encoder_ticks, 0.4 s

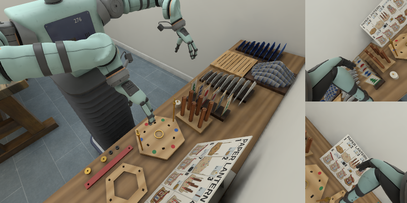R joints 98 45 -86 100 -141 84 -121, 531 -55 322, 0 -1 -100, 100 0 0, 81, tips 13 -10 103, 18 89 104, 3 90 105. L joints 16 86 -11 128 84 -80 71, 412 352 290, 0 0 -100, -100 0 0, 81, tips 13 10 103, 18 -89 104, 3 -90 105. Torso joints 329. Base. Camera 779 -227 689, -50 46 -74, 73 68 -7
3161,2563,1069,3189,442,3009,667,81,13,-10,103,18,89,104,3,90,105,2231,3029,1925,3506,3009,1142,2856,81,13,10,103,18,-89,104,3,-90,105,329,0,0,2048

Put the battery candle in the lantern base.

3155,2586,1072,3206,442,3002,668,81,13,-10,103,18,89,104,3,90,105,2254,3028,1911,3524,3012,1119,2884,81,13,10,103,18,-89,104,3,-90,105,329,3,35,2025
